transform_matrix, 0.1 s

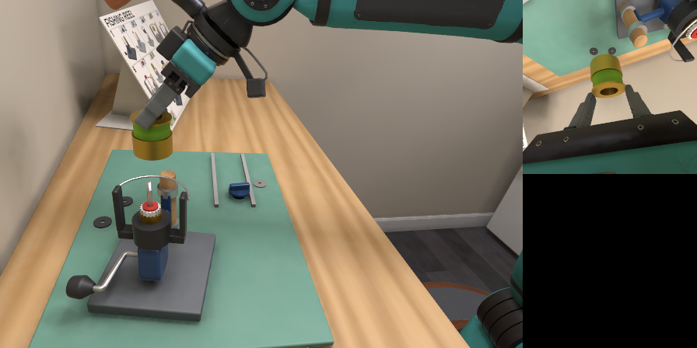R 754 -396 210, 53 -31 -79, 50 87 0, 53. Base. Camera 881 82 408, -49 -70 -52, -85 51 11
matrix: -0.684 0.497 0.535 0.754 0.389 0.868 -0.309 -0.396 -0.617 -0.003 -0.787 0.210; gripper: 0.053
base: 0.000 0.000 0.000

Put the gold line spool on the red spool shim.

matrix: -0.707 0.435 0.557 0.771 0.342 0.901 -0.269 -0.344 -0.619 0.000 -0.785 0.246; gripper: 0.046
